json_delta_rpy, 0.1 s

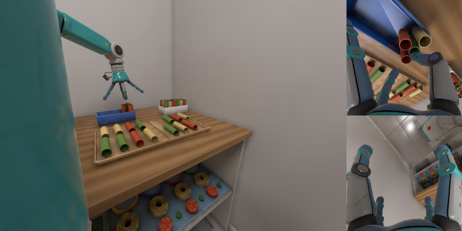R 450 -178 347, 0 0 -100, 0 100 0, 126, tips 0 -73 123, 72 0 123, 0 72 123, -72 0 123. L 332 712 130, 12 -3 -99, 17 98 -1, 33, tips 0 23 123, 94 0 110, 0 -23 123, -96 0 109. Base. Head 50 17. Camera 137 72 217, 61 74 -30, 77 -64 0

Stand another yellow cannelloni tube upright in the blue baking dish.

{"left": {"position": {"x": 9.2, "y": -23.7, "z": -3.0}, "rotation": {"roll": 0.8, "pitch": 0.3, "yaw": -6.4}}}
